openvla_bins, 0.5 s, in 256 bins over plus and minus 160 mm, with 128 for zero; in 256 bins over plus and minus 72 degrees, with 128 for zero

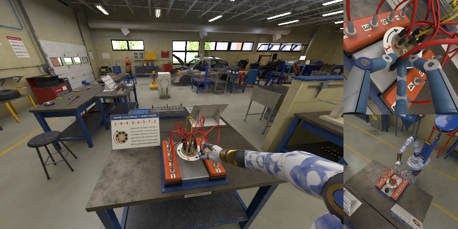R 178 224 683, -48 17 86, 80 -33 51, 5, tips 0 -16 146, 5 6 142, -6 6 142. Base. Camera 752, 0 -89 -46

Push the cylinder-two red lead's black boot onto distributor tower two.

122 117 180 137 133 137 19 128 128 128 128 128 128 128 128 128 128 128 128
